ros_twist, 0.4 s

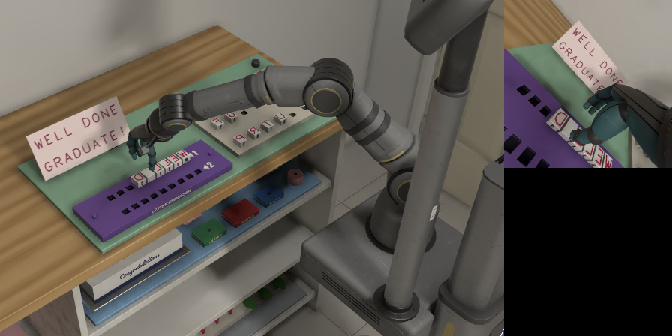R 544 321 77, 0 0 -100, 100 4 0, 42, tips 13 12 105, 18 66 105, 3 66 105. Base. Camera -519 987 1146, 55 -51 -66, -66 -75 3

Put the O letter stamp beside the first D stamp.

twist: {linear: {x: 0.071, y: -0.194, z: 0.001}, angular: {x: 0.00, y: 0.00, z: 0.00}}
gripper: {position: 0.043}
thumb: {thumb_x: 0.000, thumb_y: 0.000, thumb_z: 0.000}
index: {index_x: 0.000, index_y: 0.000, index_z: 0.000}
middle: {middle_x: 0.000, middle_y: 0.000, middle_z: 0.000}
cmd_vel: {linear: {x: 0.000, y: 0.000}, angular: {z: 0.000}}
